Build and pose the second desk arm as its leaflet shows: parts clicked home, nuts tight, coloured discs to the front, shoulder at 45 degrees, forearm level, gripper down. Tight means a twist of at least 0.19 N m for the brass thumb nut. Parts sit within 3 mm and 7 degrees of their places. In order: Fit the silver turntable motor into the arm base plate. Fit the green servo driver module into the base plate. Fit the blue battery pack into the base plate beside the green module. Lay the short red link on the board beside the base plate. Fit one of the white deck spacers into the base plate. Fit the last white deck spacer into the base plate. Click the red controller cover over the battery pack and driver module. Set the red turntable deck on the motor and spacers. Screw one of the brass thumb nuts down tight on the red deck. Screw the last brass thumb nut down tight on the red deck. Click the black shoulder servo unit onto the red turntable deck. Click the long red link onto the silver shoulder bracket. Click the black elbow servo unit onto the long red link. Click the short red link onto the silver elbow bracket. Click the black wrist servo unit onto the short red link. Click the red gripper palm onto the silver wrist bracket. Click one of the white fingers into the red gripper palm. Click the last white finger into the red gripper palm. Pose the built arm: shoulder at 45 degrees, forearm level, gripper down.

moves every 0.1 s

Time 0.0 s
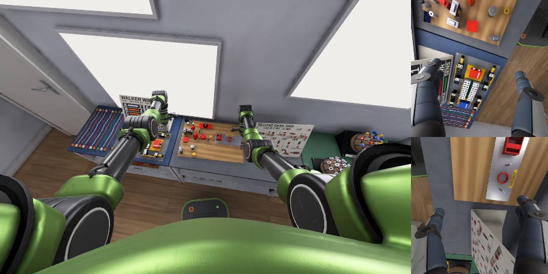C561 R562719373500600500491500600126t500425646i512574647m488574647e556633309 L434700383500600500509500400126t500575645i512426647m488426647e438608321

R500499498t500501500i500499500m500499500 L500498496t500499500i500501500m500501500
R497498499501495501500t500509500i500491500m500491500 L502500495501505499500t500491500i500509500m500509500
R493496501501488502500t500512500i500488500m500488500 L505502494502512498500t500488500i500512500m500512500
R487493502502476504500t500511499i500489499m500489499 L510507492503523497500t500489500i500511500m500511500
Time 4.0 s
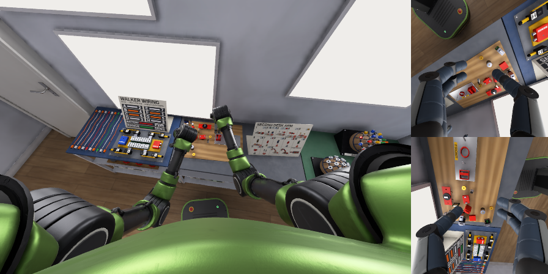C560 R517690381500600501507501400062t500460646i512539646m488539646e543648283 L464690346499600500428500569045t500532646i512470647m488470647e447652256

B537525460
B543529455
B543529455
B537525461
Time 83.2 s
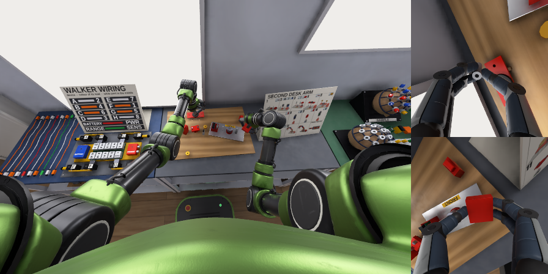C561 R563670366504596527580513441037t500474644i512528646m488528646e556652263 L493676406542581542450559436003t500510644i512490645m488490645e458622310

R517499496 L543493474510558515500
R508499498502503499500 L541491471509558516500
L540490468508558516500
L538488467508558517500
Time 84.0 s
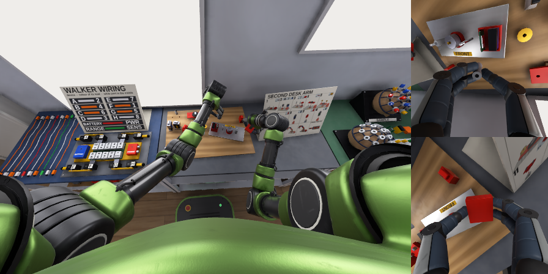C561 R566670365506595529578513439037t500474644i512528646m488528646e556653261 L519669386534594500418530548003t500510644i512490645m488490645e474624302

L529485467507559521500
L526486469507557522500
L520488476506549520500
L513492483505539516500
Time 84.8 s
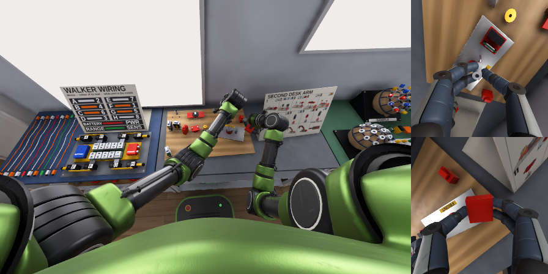C561 R566670365506595529578513439037t500474644i512528646m488528646e556652261 L527666375501600494470506595003t500510644i512490645m488490645e482628294

hold
hold
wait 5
R498499499 L498499499
hold
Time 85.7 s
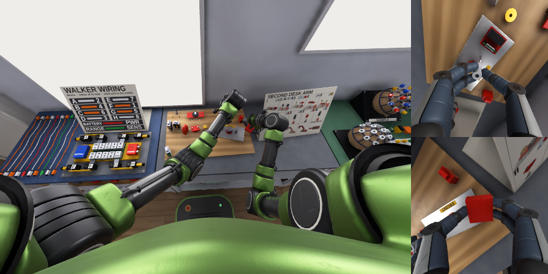C561 R566670365506595529578513439037t500474644i512528646m488528646e556652261 L527667375501600495470506595003t500510644i512490645m488490645e481628293

hold
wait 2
L498501499
L497502499
L497503499501500501500
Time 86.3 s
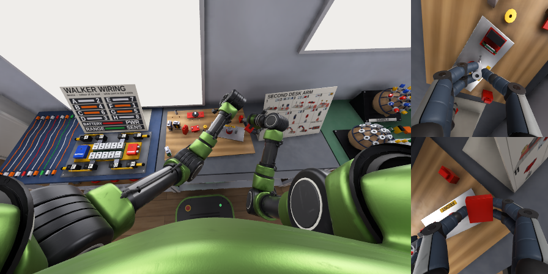C561 R565670365506595529578513439037t500474644i512528646m488528646e555653261 L527667375501600494470506595003t500510644i512490645m488490645e481628293

L497503499
L498504499
R499499499 L498504499
L499505499
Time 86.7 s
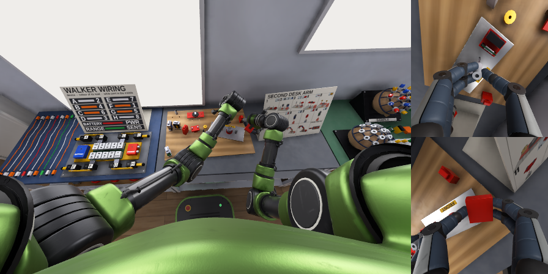C561 R565670365506595529578513439037t500474644i512528646m488528646e555653261 L526668375500600495470505595003t500510644i512490645m488490645e481629293

L499504499
L499504499
L499503499
L499503499
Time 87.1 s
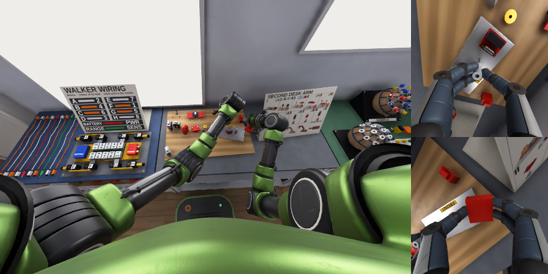C560 R565670365506595529578513439037t500474644i512528646m488528646e556653261 L526669376500600495470504595003t500510644i512490645m488491645e481629293

L499503499
Lt500487495i500512495m500512495
hold
hold
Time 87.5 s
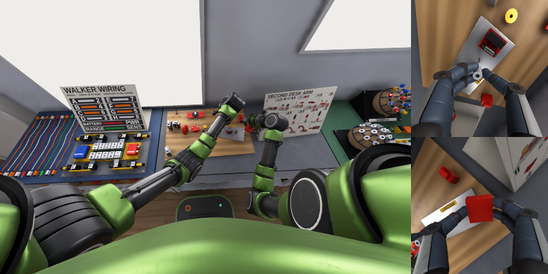C561 R565671365506595529578513439037t500474644i512528646m488528646e555652261 L526670375500600495470505595003t500510645i512490645m488491645e481629292

hold
L499503499t500489495i500510496m500510496
L499506499
L499508499t500490496i500509496m500509496
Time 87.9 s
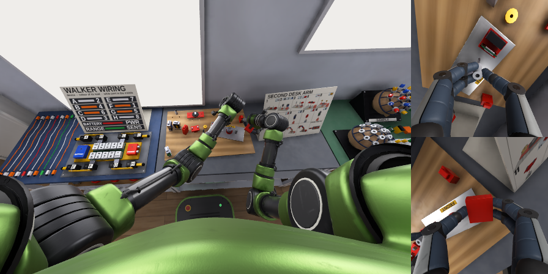C561 R565670365506595529578513439037t500474644i512528646m488528646e555653261 L526671375500600495470505595003t500510645i512490645m488490645e481629293

L499508499t500491496
L499506499
L499504499
hold
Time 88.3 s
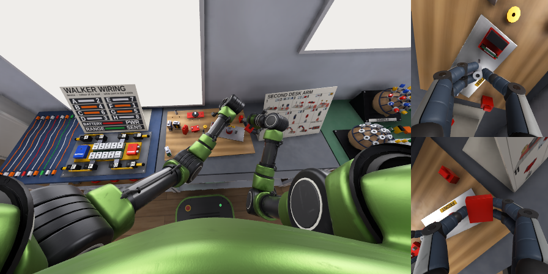C561 R565670365506595529578513439037t500474644i512528646m488528646e555653261 L526674375500600495470505595004t500511645i512490645m488491645e480629292

hold
hold
L499505499
L499512499
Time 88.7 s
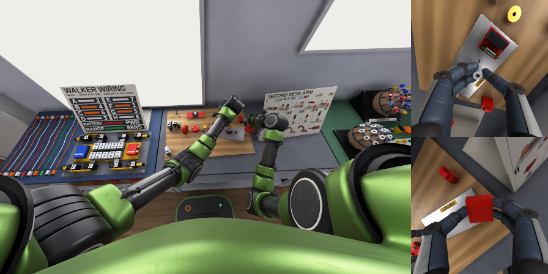C560 R565670365506595529578513439037t500474644i512528646m488528646e555653261 L526675375500600495470505595004t500511645i512490645m488491645e480629292

L499519499
L498524499
L498522499
L498518499
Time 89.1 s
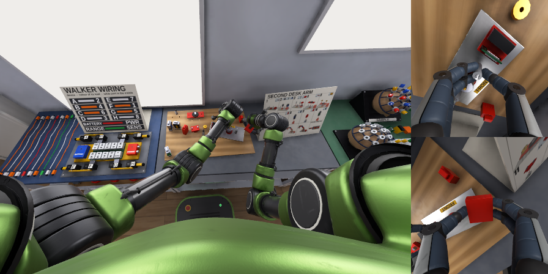C560 R565671365506595529578513439037t500474644i512528646m488528646e555653261 L526682375500600495470505595003t500511645i512490645m488490645e480630292

L498512499t500490496i500510496m500510496
L498507500
L498504500
Rt500530489i500470489
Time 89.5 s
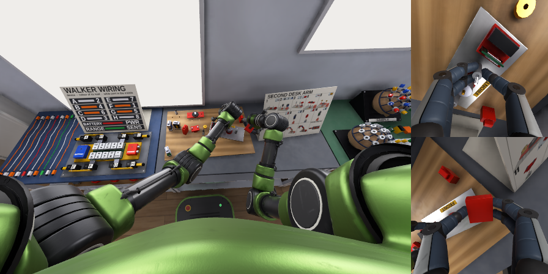C560 R565670365506595529578513439037t500474644i512528646m488528646e555653261 L526684376500600495470505595003t500510644i512490645m488490645e480630292

L498501499
hold
hold
R499499499 L498500499t500495498i500505498m500505498
Lt500501500i500501500m500501500
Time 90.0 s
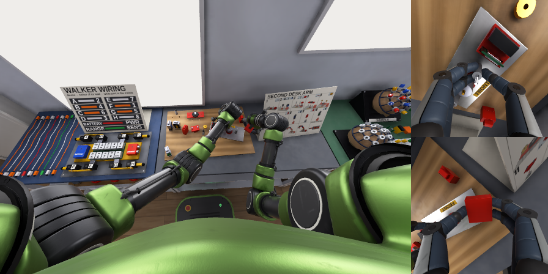C560 R565670365506595529578513439037t500472645i512527646m488527646e555652261 L526684376500600495470505595004t500511645i512489646m488490645e480630292

Lt500502500i500499500m500499500
L499499500t500503500i500497500m500497500
L499493500t500503500i500496500m500496500
L499486500t500508500i500491500m500492500
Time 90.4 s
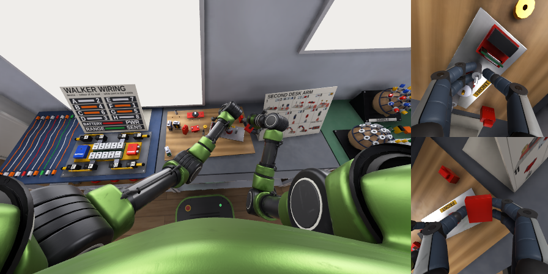C561 R565670365506595529578513439037t500472645i512527646m488527646e555653261 L526683375500600495470505595012t500514645i512486646m488485646e480630292

L499475500t500516500i500483500m500482500
R498499499 L497468502t500522501i500479501m500475500
R490499501499497500500 L484469512499503500500m500483501
R481498504497495500500 L469475523498505500500
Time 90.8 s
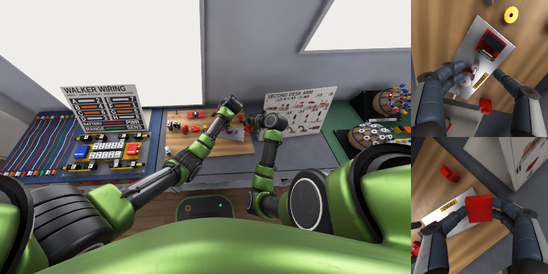C560 R564670366506596529579513440037t500472645i512527646m488527646e555653261 L524675378500600495472505596054t500536646i512466647m488464647e480629293

R467498508495491501500 L452486534498507500500t500504500i500496500
R454497511494488501500 L442496540499507500500
R443498514492485501500 L436502543501507500500
R436498515491484500500 L434504543503507501500
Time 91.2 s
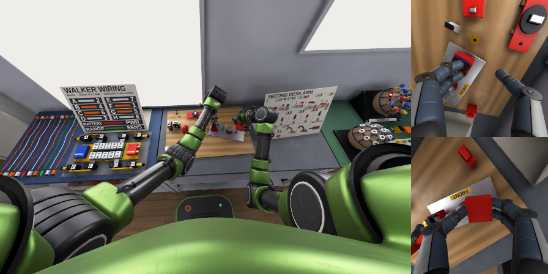C561 R549670369502598522586509450037t500472645i512527646m488527646e555652267 L506673390500600494479506598058t500538646i512463647m488463647e473628299

R432499516490483499500 L432505542504507500500
R430499517489483499500 L433506540505507500500
R429500517488483498500 L441508534505507499500
R431502516488484498500 L453510526504507499500
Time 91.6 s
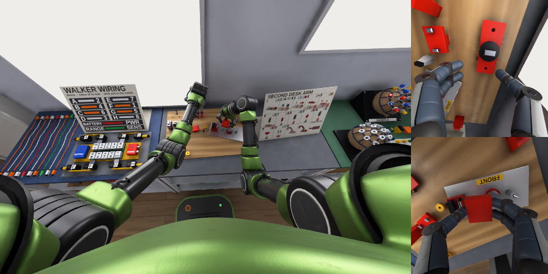C561 R527671374501600510594502466037t500472645i512527646m488527646e551648281 L486676403499600498487502599058t500538646i512463647m488463647e464627304

R443506512488487497500 L470512515503505499500
R458511508490490497500 L484511507
R476513504493494498500 L494508501
R489512502
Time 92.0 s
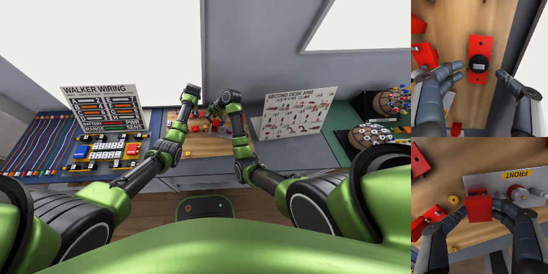C561 R514674377504600499597496477037t500472645i512527646m488527646e546643292 L481679406500600500491500600058t500538646i512463647m488463647e460627304

R496508500
R499504500
hold
R500500499
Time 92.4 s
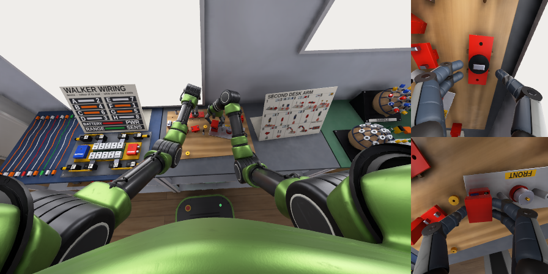C561 R514676377504600498597496477037t500472645i512527646m488527646e545643292 L480679406500600500491500600058t500538646i512463647m488463647e460627304

hold
hold
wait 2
R501500499501500502500 L500504499
R503501499502500504500 L501509499
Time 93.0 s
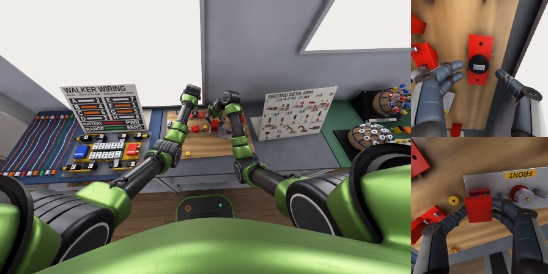C561 R514676377503600499597497477037t500472645i512527646m488527646e545643292 L480680406500600500491500600058t500538646i512463647m488463647e460627304

R503502499 L501517499
R502504499 L501522499
R501505499 L500522499
R500505499 L500519498
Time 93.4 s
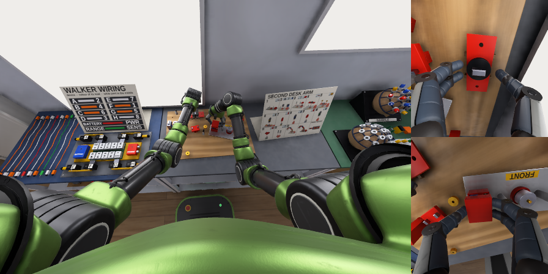C561 R515677377500600500597500477037t500472645i512527646m488527646e546644291 L481687406500600500491500600058t500538646i512463647m488463647e460627305

R499504499 L500513499
R499503499 L500508499
L500504499
hold
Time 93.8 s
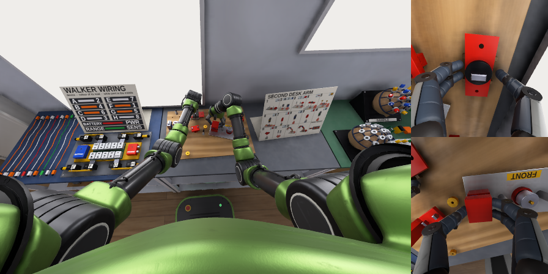C561 R515679377500600500597500477037t500472645i512527646m488527646e546644290 L481690406500600500491500600058t500538646i512463647m488463647e460627305

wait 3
R500499499
hold
hold
R500503499 L499499499t500495500i500505500m500505500
R500507499
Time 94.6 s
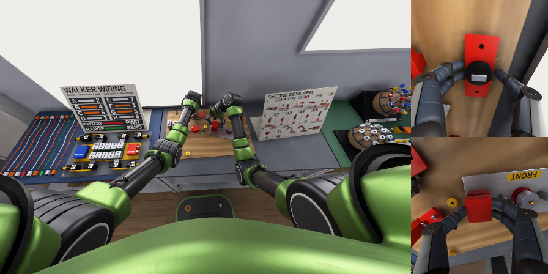C561 R515679377500600500597500477037t500472645i512527646m488527646e546644290 L481690406500600500491500600054t500536646i512465647m488465647e460627305

R500510499 L498499498t500495500i500505500m500505500
R500511499 Lt500498500i500501500m500502500
R500510499 Lt500491498i500507499m500507499
R500511499 Lt500497500i500503500m500504500
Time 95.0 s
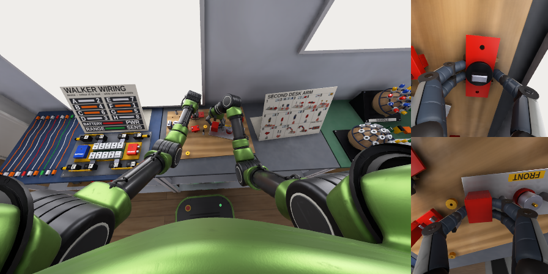C560 R515681378500600501597500477037t500472645i512526646m488527645e546644291 L480690406500600500491500600045t500531645i512469647m488469647e460627305

L500499500t500491498i500507499m500507499
Rt500534484i500474491m500475492 Lt500483495i500513497m500514497
R500504498 Lt500480494i500516496m500516496
R500500498 Lt500484495i500514496m500514496
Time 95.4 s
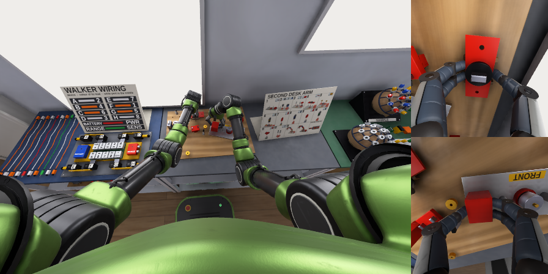C560 R515681378501600501597500477037t500473644i512527646m488527645e547644291 L481690406500600500491500600043t500529645i512470647m488470647e460627305

R500497498 Lt500485497i500514497
R500495498 Lt500487497i500512497m500513497
R500495498 Lm500512497
Lt500487497i500511498m500511498
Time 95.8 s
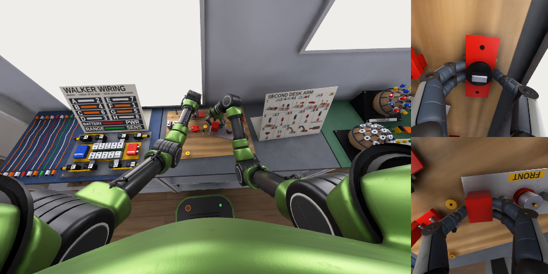C561 R515681377501600500597499477037t500473644i512527646m488528646e546644290 L481690405500600500491500600043t500530645i512470646m488470647e460627304

Li500510498
Lt500488497m500510498
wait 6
R500497499t500517494i500486496m500486496
R500499499t500499500i500499500m500499500
Rt500499500i500501500m500501500
Rt500498500i500503500m500503500
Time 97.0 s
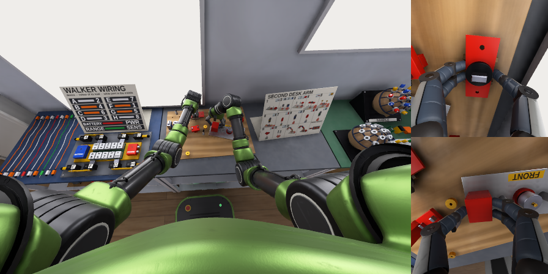C561 R515681377501600500597499477041t500470645i512529647m488529646e546644290 L481690406500600500491500600043t500530645i512470646m488470647e460627304

R499495499t500498500i500503500m500504500 L500499499
R499490499t500494500i500507500m500507500
R500484499t500493500m500505500
R500481499
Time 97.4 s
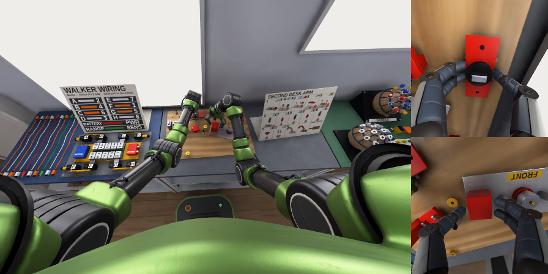C561 R515678377500600500597500477052t500465645i512534647m488535646e546644290 L481690406500600500491500600043t500530645i512470646m488470647e460627304

R500483499t500497501m500502500
R500487499
R499492499
hold
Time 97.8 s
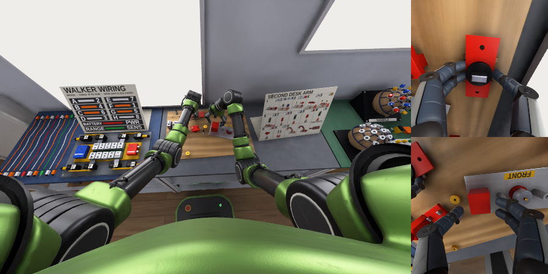C561 R515674377500600500597500477057t500462646i512536646m488536646e546644292 L481690406500600500491500600043t500530645i512470646m488470647e460627304

hold
hold
R500498499
R500494499e500494502 L500494499e500492503
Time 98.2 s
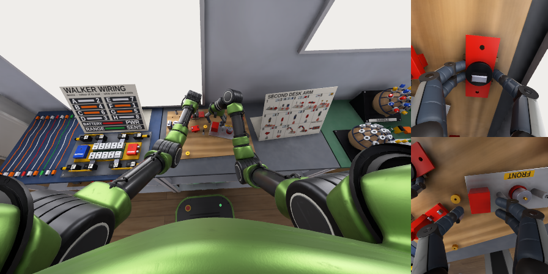C561 R514673377500600500597500477057t500462646i512536646m488536646e546644292 L481690406500600500491500600043t500530645i512470646m488470647e460627304

R500486499e500485502 L500485499e500483503
R500476499e500476502 L500475499e500475503
R500469498e500471503 L500468498e500470502
R500466498e500469503 L499466498e500468502
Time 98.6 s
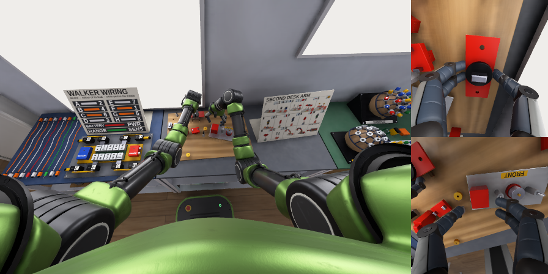C561 R514673377500600500597500477057t500462646i512536646m488536646e546645292 L481689406500600500491500600043t500530645i512470646m488470647e460628304

R500469499e500469502 L499468498e500468503
R500475499e500472502 L499475499e500469504
L500485499
hold
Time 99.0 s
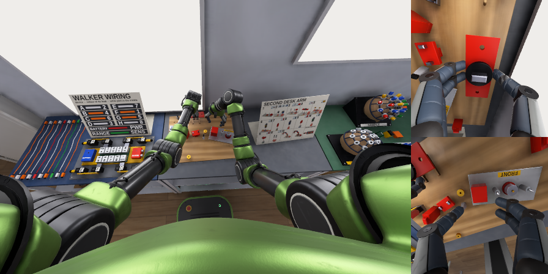C561 R515674377500600500597500477057t500462646i512536646m488536646e546644292 L481690406500600500491500600043t500530645i512470646m488470647e460627304

hold
hold
R507500504500498499500t500504500i500496500m500496500
R516502509499496499500t500512500i500488500m500488500 L501498498500501500500
R528505516499494498500t500512500i500488500 L508497496
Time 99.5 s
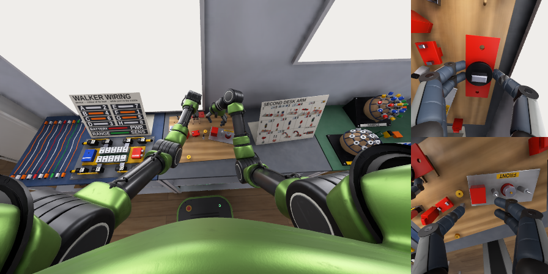C561 R516674378501600500598499479049t500467646i512532647m488532646e547643293 L481690406500600500491500600043t500530645i512470646m488470647e460627304

R538507523498492497500t500501500i500499500m500499500 L518496493499503500500
R548509528498490497500t500510497i500493498m500493498 L532494488499505500500
R555510531499488497500t500504500i500496500m500497500 L544493483500507500500
R559510531499487497500 L555492478500508500500
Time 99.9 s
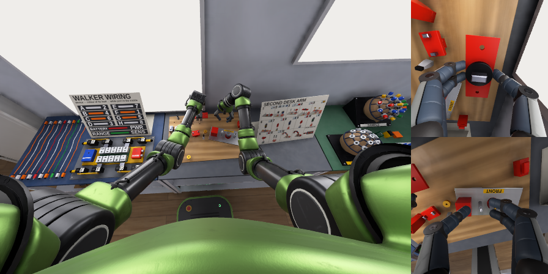C561 R530677387504600498599496489030t500477644i512524646m488524645e551639301 L489689403500600499495501600043t500530645i512470646m488470647e464628303

R561509531500487498500t500503500i500498500m500498500 L561492473500509500500
R561509530500487498500t500516494i500488496m500488497 L564492468499509500500
R560508529501487498500t500499500i500500501m500499500 L564494464499510499500
R553507525502489498500i500503501m500502501 L562495460499510499500
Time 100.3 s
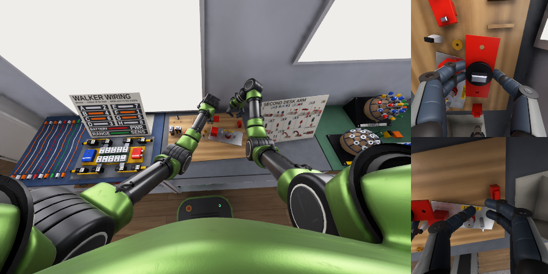C561 R550681397506600498600494504015t500485643i512517645m488518645e558630312 L509686394500600499506501600043t500530645i512470646m488470647e471629298

R545505520502491499500 L560497458499510499500
R533503513502493499500m500502501 L558497455499510500500
R522501508 L555498454498510500500
R512500504 L545500459499509500500
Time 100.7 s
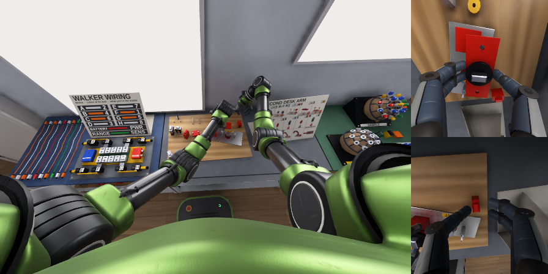C561 R562683403507600501599493512029t500476645i512523646m488523646e563624319 L529686380500600498517502599043t500530645i512470646m488470647e477631292

R505499501501499500500 L534502467499507500500
L520505479500504500500
L510507489
R499499499 L503506495
